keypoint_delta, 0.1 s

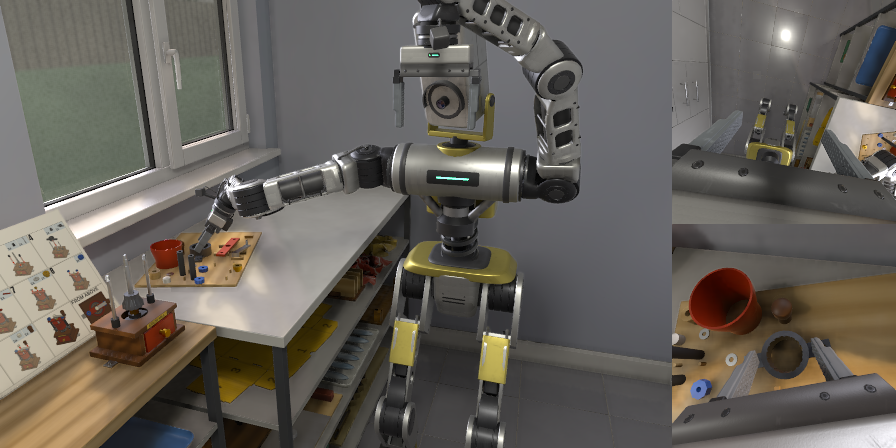R -427 580 1512, -59 81 -6, -10 0 99, 73. L 162 139 906, 0 100 0, -93 0 36, 110. Base. Camera 624, -1 33 94, 100 3 0

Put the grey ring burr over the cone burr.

R500507500500500500500500500 L500500500 B500500500
